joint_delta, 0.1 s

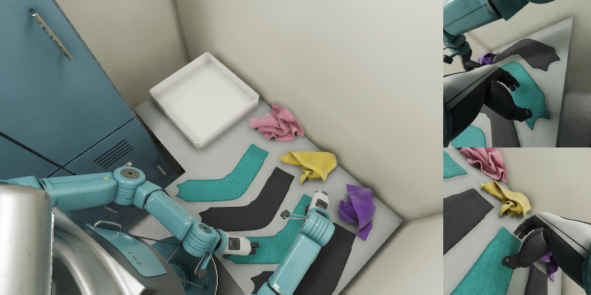R joints 27 23 0 86 23 -70 -1, 560 -358 843, 0 0 -100, 100 0 0, 60, tips 15 10 125, 21 84 125, 4 84 125. L joints 49 -12 -87 86 19 -69 41, 305 -225 843, 0 0 -100, -57 82 0, 60, tips 15 -10 125, 21 -84 125, 4 -84 125. Torso joints 334. Base. Camera 266 -258 1744, 32 30 -90, 57 -82 -7

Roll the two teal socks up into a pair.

R498499500494500507498499t500500500i500499499m500500500 L496500498494497507499499t500500500i500501499m500500500 B500500500
